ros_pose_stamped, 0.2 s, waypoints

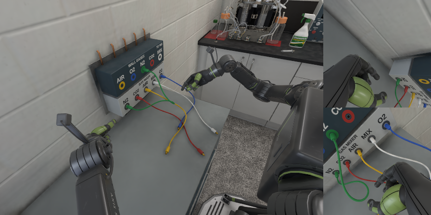R 512 -161 215, 22 89 -39, 79 -40 -46, 17, tips 15 25 124, 15 69 125, 7 43 74, -10 40 66, -21 40 59. L 575 252 284, 32 -91 -26, -68 -42 60, 17, tips 15 -24 124, 15 -69 125, 7 -43 74, -10 -40 66, -21 -39 59. Base. Camera 191 441 694, 47 -59 -66, -80 -59 -4
right_pose: {position: {x: 0.5119, y: -0.1612, z: 0.2147}, orientation: {x: -0.769, y: -0.325, z: -0.331, w: 0.440}}
right_gripper: {position: 0.0166}
right_thumb: {thumb_x: 0.0154, thumb_y: 0.0246, thumb_z: 0.1243}
right_index: {index_x: 0.0154, index_y: 0.0693, index_z: 0.1251}
right_middle: {middle_x: 0.0065, middle_y: 0.0431, middle_z: 0.0739}
right_ring: {ring_x: -0.0098, ring_y: 0.0401, ring_z: 0.0658}
right_little: {little_x: -0.0210, little_y: 0.0396, little_z: 0.0593}
left_pose: {position: {x: 0.5755, y: 0.2515, z: 0.2837}, orientation: {x: 0.764, y: -0.218, z: 0.352, w: 0.495}}
left_gripper: {position: 0.0167}
left_thumb: {thumb_x: 0.0153, thumb_y: -0.0244, thumb_z: 0.1242}
left_index: {index_x: 0.0151, index_y: -0.0692, index_z: 0.1251}
left_middle: {middle_x: 0.0066, middle_y: -0.0431, middle_z: 0.0738}
left_ring: {ring_x: -0.0102, ring_y: -0.0403, ring_z: 0.0658}
left_little: {little_x: -0.0215, little_y: -0.0388, little_z: 0.0593}
base: {forward: 0.0000, left: 0.0000, turn_left: 0.000}

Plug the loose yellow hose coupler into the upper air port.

right_pose: {position: {x: 0.4878, y: -0.1502, z: 0.1878}, orientation: {x: -0.753, y: -0.400, z: -0.306, w: 0.424}}
right_thumb: {thumb_x: 0.0154, thumb_y: 0.0244, thumb_z: 0.1242}
right_index: {index_x: 0.0154, index_y: 0.0689, index_z: 0.1251}
right_middle: {middle_x: 0.0065, middle_y: 0.0432, middle_z: 0.0732}
right_ring: {ring_x: -0.0099, ring_y: 0.0400, ring_z: 0.0651}
right_little: {little_x: -0.0208, little_y: 0.0396, little_z: 0.0595}
left_pose: {position: {x: 0.5753, y: 0.2522, z: 0.2837}, orientation: {x: 0.764, y: -0.218, z: 0.352, w: 0.495}}
left_thumb: {thumb_x: 0.0153, thumb_y: -0.0242, thumb_z: 0.1240}
left_index: {index_x: 0.0146, index_y: -0.0694, index_z: 0.1250}
left_middle: {middle_x: 0.0066, middle_y: -0.0432, middle_z: 0.0737}
left_ring: {ring_x: -0.0103, ring_y: -0.0406, ring_z: 0.0653}
left_little: {little_x: -0.0212, little_y: -0.0388, little_z: 0.0593}
base: {forward: 0.0003, left: 0.0001, turn_left: 0.001}
